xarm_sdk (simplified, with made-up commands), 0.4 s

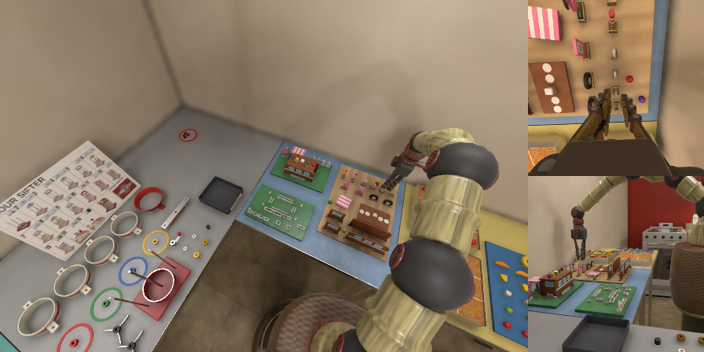R 730 -254 84, -1 0 -100, 97 -26 -1, 20. Base. Camera 53 203 935, 57 12 -81, 21 -98 0
arm.set_servo_cartesian([730.5, -253.6, 83.6, -179.7, 0.0, 75.0])
arm.set_gripper_position(129)
base.move(0.0, 0.0, 0.0)

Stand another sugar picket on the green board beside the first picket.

arm.set_servo_cartesian([730.5, -253.4, 67.7, -179.6, -0.1, 75.5])
base.move(0.1, 0.0, 0.0)
